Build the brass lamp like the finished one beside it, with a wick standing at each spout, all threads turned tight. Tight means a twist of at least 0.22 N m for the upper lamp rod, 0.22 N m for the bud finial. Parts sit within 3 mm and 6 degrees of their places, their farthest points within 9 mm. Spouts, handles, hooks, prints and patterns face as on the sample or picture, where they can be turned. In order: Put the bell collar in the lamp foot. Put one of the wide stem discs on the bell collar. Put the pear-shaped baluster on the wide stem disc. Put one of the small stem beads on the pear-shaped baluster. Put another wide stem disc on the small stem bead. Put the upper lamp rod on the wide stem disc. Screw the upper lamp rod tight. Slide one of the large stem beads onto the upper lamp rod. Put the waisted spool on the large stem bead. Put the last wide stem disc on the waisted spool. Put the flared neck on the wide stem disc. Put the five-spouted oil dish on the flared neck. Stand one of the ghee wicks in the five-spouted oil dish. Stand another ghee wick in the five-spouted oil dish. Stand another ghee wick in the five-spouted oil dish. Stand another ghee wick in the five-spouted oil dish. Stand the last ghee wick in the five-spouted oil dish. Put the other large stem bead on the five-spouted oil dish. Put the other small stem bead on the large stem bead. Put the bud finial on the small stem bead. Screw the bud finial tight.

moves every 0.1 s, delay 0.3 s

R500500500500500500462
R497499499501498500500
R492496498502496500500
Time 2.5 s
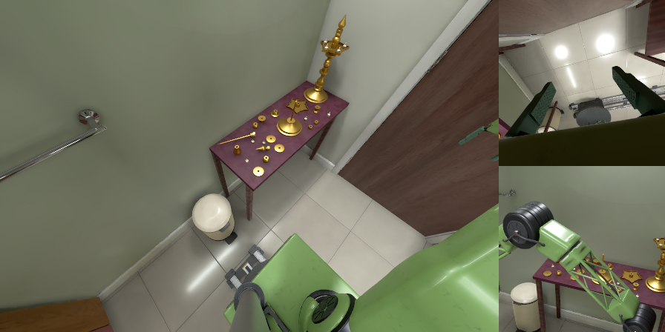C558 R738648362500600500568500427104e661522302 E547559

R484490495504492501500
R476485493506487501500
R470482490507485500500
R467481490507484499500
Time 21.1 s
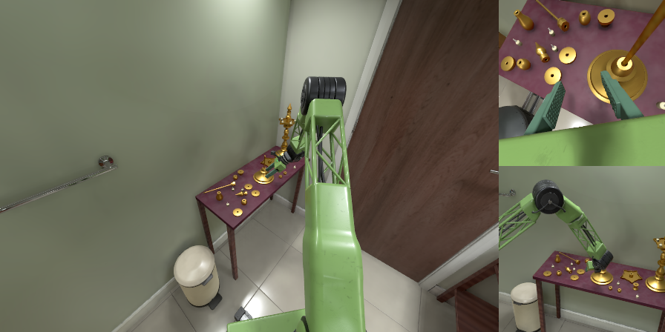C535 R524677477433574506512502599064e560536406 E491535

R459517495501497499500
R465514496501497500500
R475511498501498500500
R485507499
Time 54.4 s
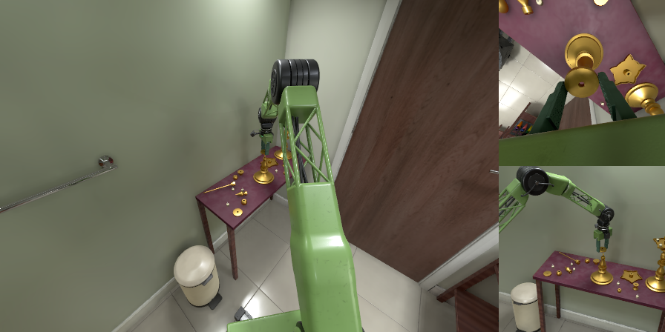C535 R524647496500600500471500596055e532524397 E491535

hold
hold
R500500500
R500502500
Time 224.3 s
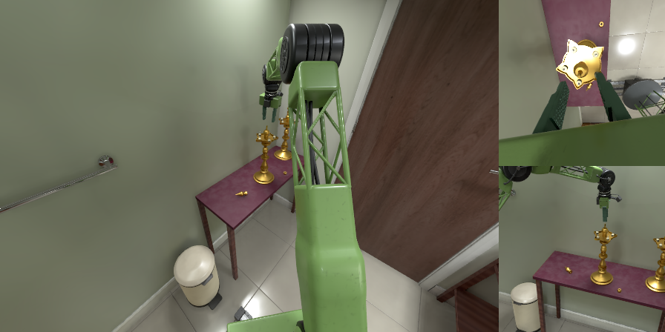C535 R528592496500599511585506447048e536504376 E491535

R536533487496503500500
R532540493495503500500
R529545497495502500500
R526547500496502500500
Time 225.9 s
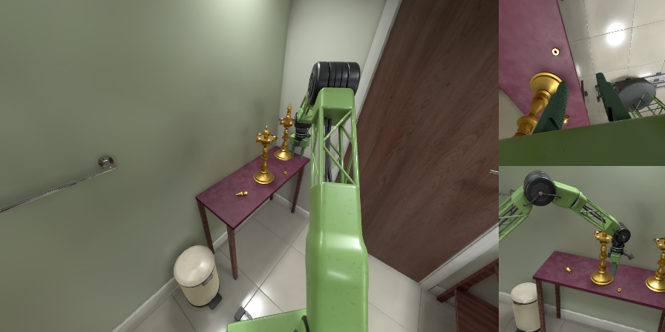C535 R576655489499600495578498437048e562527398 E491535

R486543522502496500500
R478537524503495500500
R474529524504495500500
R476519520503496499500
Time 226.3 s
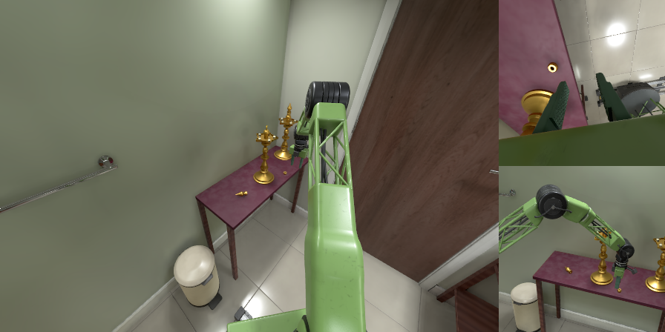C535 R578677496499600495579497439048e564542409 E491535

R482511514502497499500
R488506507502498500500
R495501503
hold
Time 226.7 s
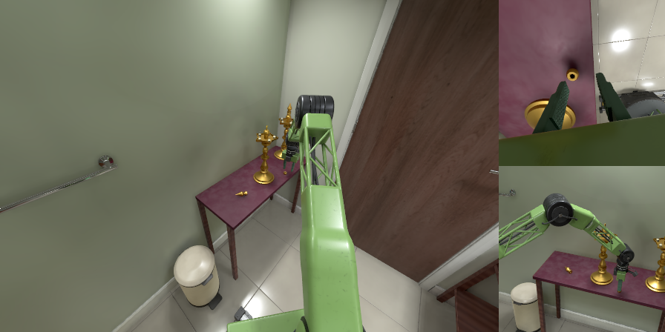C535 R568690506500600498583499444048e559554417 E491535

hold
hold
R500505500500500500489
R500511500
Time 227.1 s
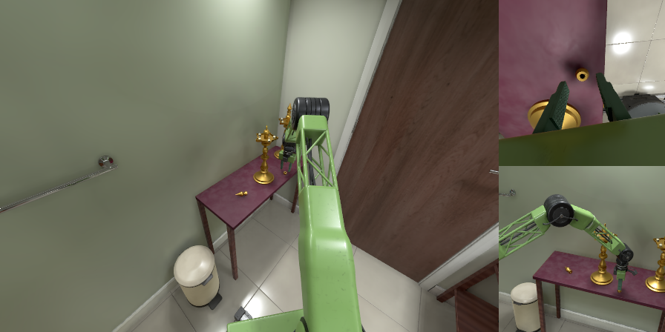C535 R565692508500600500584500446048e556555418 E491535

R500518500
R501520500
R501518500
R500511500
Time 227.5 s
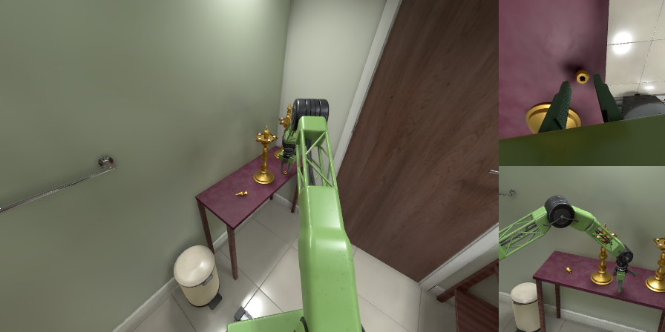C535 R565695508500600500584500446037e557557419 E491535

R499505500
R500502500
hold
hold
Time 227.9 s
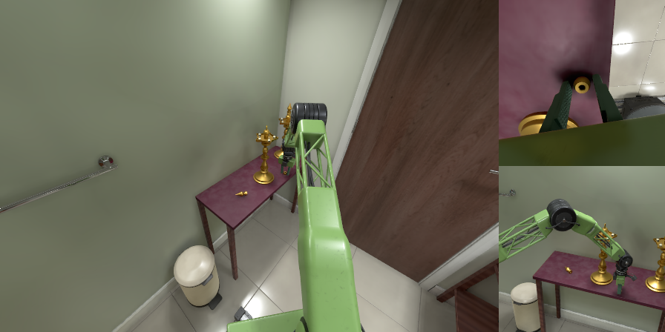C535 R565701508500600500584500446037e557561421 E491535

R500500500500500500463
hold
hold
hold
hold
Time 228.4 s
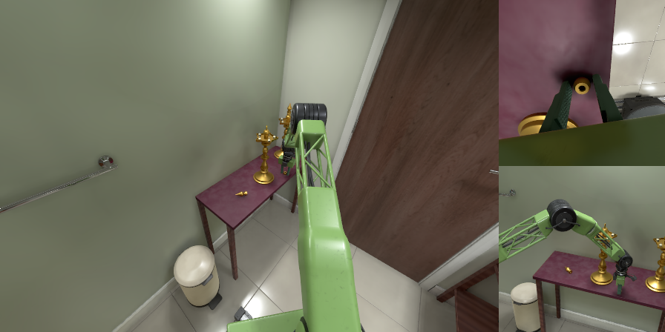C535 R565701508500600500584500446037e557561421 E491535

hold
hold
hold
R500492499
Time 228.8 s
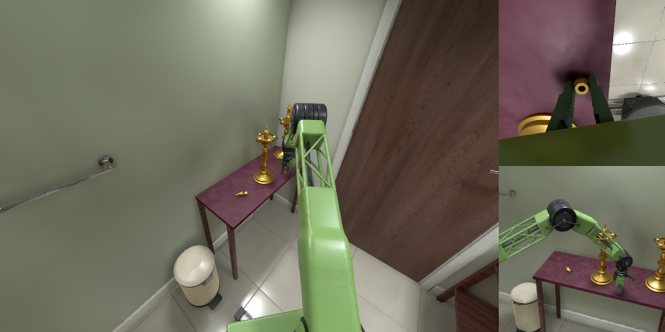C535 R565701508500600500584500446025e557561421 E491535

R500482498
R502468495499501500500
R504458492499502500500
R505451489499502500500
R505449488498503500500
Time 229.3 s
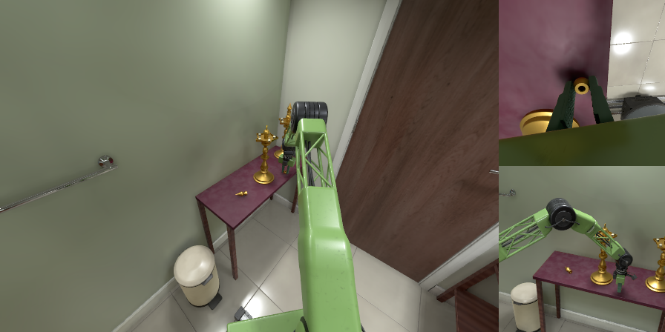C535 R565698507500600500584500446025e557559420 E491535

R504449488
R501449489499502500500
R498448490499502500500
R495448491499502500500
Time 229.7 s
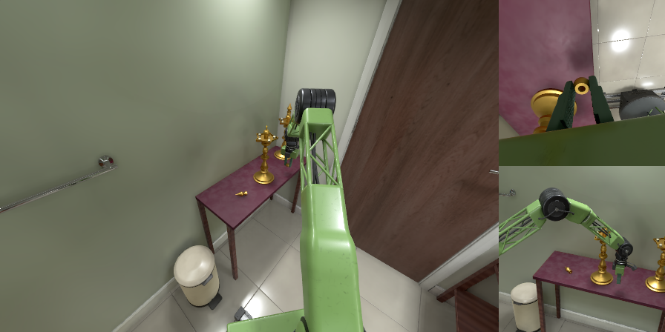C535 R567678503500600499582499443025e557545412 E491535

R492448493500501500500
R490449495501501500500
R487450497
R485450498501500500500
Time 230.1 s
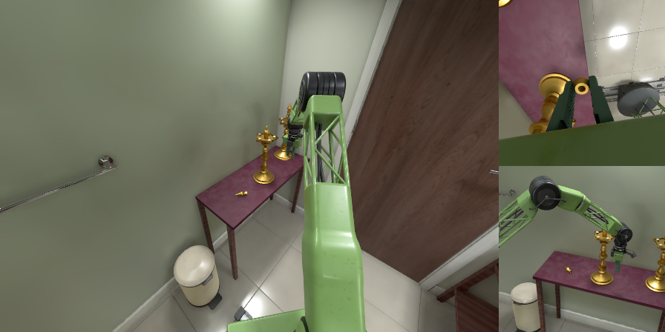C535 R566655498500600498580499440025e556531402 E491535

R481451500502500500500
R478452501502499500500
R476453503502499500500
R474455503502499500500
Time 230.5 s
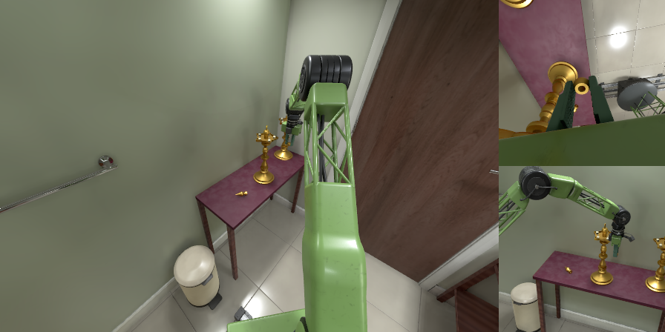C535 R561632497500600499580500440025e553520393 E491535

R471457502502499500500
R467460502501498500500
R462465501500497500500
R459475500499497500500
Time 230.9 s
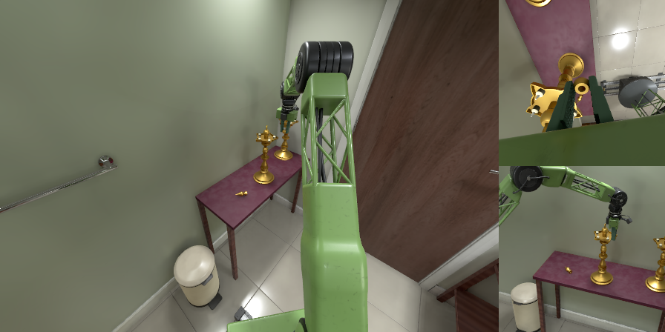C535 R550611498500600503581501441025e546512386 E491535

R462489498498497500500
R469501498497498501500
R481510499498499501500
R492512500499499500500
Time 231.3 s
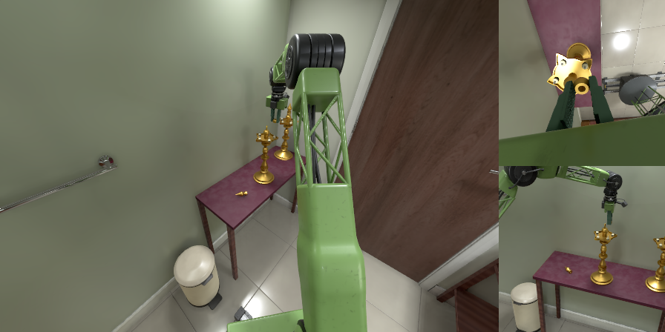C535 R534596498500600503583501444025e538509383 E491535

R498508499
hold
hold
hold
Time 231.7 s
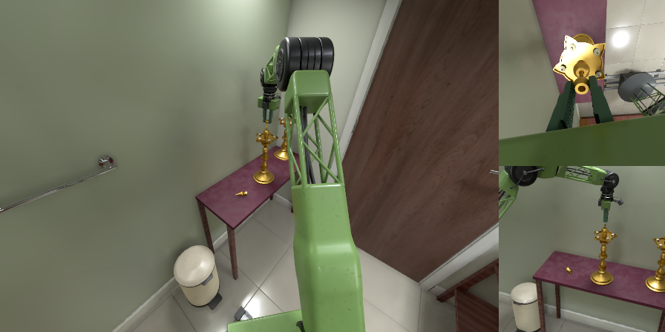C535 R525599497500600500584500446025e533511385 E491535

hold
R500502500
R500504501
R500505501
R500505500
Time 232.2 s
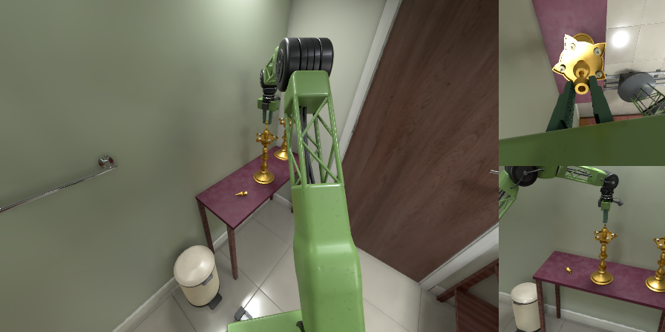C535 R525600497500600500584500446025e533511385 E491535

R500504499
R500504500
R500504500
R500504500
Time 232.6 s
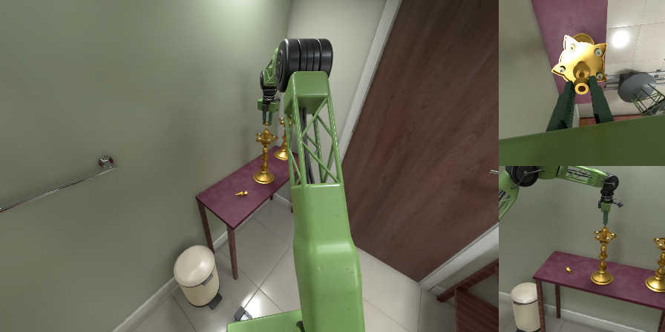C535 R525602497500600500584500446025e533512385 E491535

R500502500
hold
hold
R500504500
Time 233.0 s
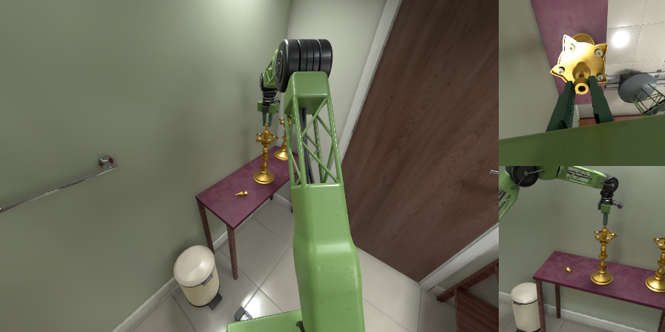C535 R525604497500600500584500446025e533512385 E491535

R500508500
R500510500
R500509500
R500508500
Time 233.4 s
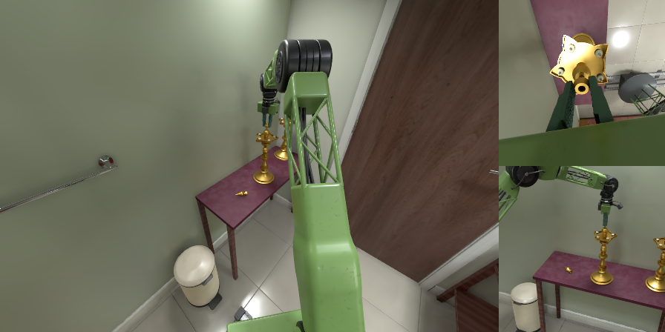C535 R525605497500600500584500446025e533512386 E491535

R500507500
hold
hold
hold
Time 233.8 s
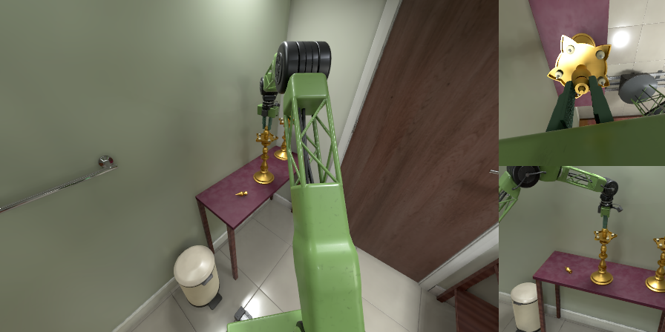C535 R525609497500600500584500446025e533513386 E491535

hold
hold
R500501500
hold
hold
R500502501500500500514
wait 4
